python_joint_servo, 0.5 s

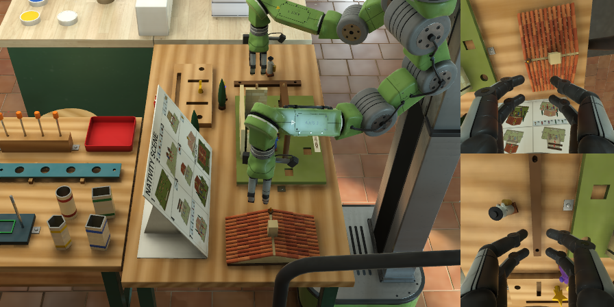R joints 21 -27 57 66 140 119 27, 406 -324 80, 0 0 -100, -2 100 0, 29, tips 18 -22 147, 18 23 146, -18 22 147, -18 -22 147. L joints 20 -26 68 67 54 -140 -65, 425 318 166, 0 -1 -100, 16 99 -1, 41, tips 18 28 147, 18 -29 146, -18 -29 146, -18 29 147. Torso joints 821. Base. Camera 517 1375 1383, -1 -70 -71, -100 1 1
right.servo_j([0.374, -0.468, 1.000, 1.159, 2.437, 2.081, 0.474])
right.gripper.move(0.029)
right.move_thumb(0.018, -0.022, 0.147)
right.move_index(0.018, 0.023, 0.146)
right.move_middle(-0.018, 0.022, 0.147)
right.move_ring(-0.018, -0.022, 0.147)
left.servo_j([0.345, -0.460, 1.191, 1.161, 0.946, -2.435, -1.133])
left.gripper.move(0.041)
left.move_thumb(0.018, 0.028, 0.147)
left.move_index(0.018, -0.029, 0.146)
left.move_middle(-0.018, -0.029, 0.146)
left.move_ring(-0.018, 0.029, 0.147)
torso.move(0.821)
base.move(0.000, 0.000, 0.000)

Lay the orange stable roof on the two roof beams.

right.move_thumb(0.018, -0.023, 0.147)
right.move_ring(-0.018, -0.023, 0.147)
left.servo_j([0.452, -0.443, 1.061, 1.194, 0.821, -2.274, -1.181])
left.move_index(0.018, -0.028, 0.146)
left.move_ring(-0.018, 0.029, 0.146)
